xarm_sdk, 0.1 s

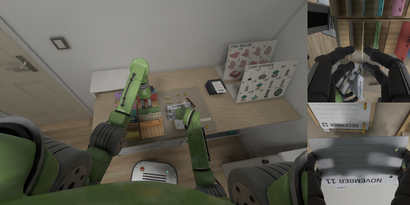R 481 -125 137, 56 8 -83, -26 96 -9, 126, tips 18 -80 142, 18 82 141, -18 82 141, -18 -81 142. L 453 84 238, -14 -9 -99, 96 23 -16, 16, tips 18 16 146, 18 -16 146, -18 -16 146, -18 16 146. Base. Camera 99 7 855, 51 5 -86, 10 -99 0
right.set_servo_cartesian([480.7, -125.5, 136.6, -174.0, 33.8, -161.5])
right.set_gripper_position(850)
right.move_thumb(18.4, -79.5, 142.3)
right.move_index(18.4, 82.3, 140.8)
right.move_middle(-18.4, 82.1, 140.8)
right.move_ring(-18.4, -80.7, 141.8)
left.set_servo_cartesian([453.3, 84.4, 237.8, -171.0, 3.0, 104.0])
left.set_gripper_position(106)
left.move_thumb(18.4, 16.1, 146.3)
left.move_index(18.4, -15.6, 146.5)
left.move_middle(-18.4, -15.9, 146.4)
left.move_ring(-18.4, 16.2, 146.4)
base.move(0.0, 0.0, 0.0)

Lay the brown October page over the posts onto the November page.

right.set_servo_cartesian([476.6, -142.3, 122.9, -175.7, 24.4, -162.9])
right.move_thumb(18.4, -56.1, 149.1)
right.move_index(18.4, 46.9, 150.2)
right.move_middle(-18.4, 46.1, 150.4)
right.move_ring(-18.4, -40.7, 151.5)
left.set_servo_cartesian([421.8, 126.6, 213.0, -174.1, 1.9, 103.9])
left.set_gripper_position(105)
left.move_index(18.4, -15.2, 146.3)
left.move_middle(-18.4, -15.8, 146.4)
left.move_ring(-18.4, 16.1, 146.5)
base.move(0.2, 0.2, 0.0)
